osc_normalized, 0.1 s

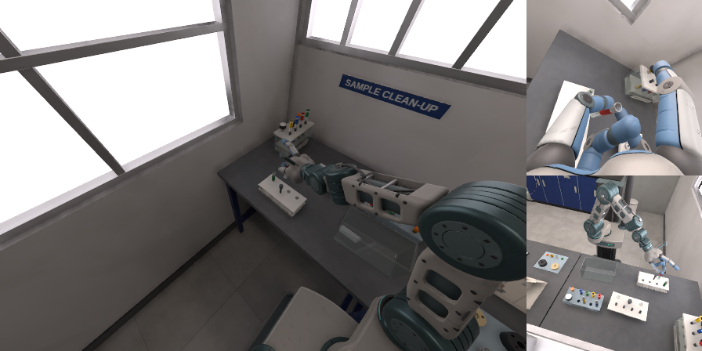R 450 482 209, 41 72 -56, 87 -49 0, 10, tips 0 -14 158, 94 0 158, 0 15 158, 24 0 98. Base. Camera -2 216 732, 49 44 -76, 67 -74 0

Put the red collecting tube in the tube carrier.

[-0.009, 0.016, -0.076, 0.000, 0.000, 0.000, 1.00, 0.000, 0.000, 0.000, 0.000, 0.000, 0.000, 0.000, 0.000, 0.000, 0.000, 0.000, 0.000, 0.000, 0.000, 0.000]
